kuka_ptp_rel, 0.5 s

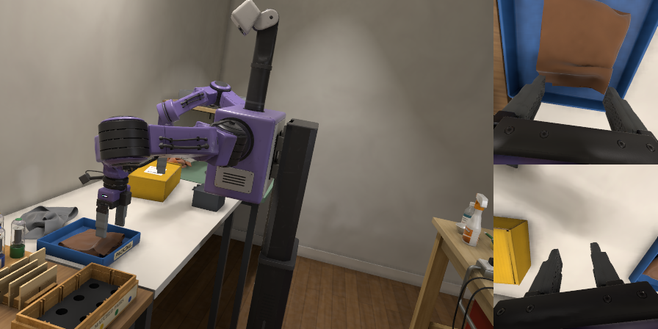R joints 115 45 67 128 -53 -89 79, 372 -115 177, 1 1 -100, -44 90 1, 44. L joints 101 66 59 131 -76 -85 -91, 368 224 71, 0 0 -100, -4 -100 0, 87. Torso joints 764. Base. Camera -146 1205 554, 15 -96 -22, -97 -19 17

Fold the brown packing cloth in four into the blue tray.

R: PTP_REL {A1 0.37, A2 6.53, A3 -0.52, A4 1.33, A5 -0.02, A6 -2.83, A7 -6.11}
L: PTP_REL {A1 -2.67, A2 -1.29, A3 -0.97, A4 -1.89, A5 -3.66, A6 3.06, A7 -0.73}
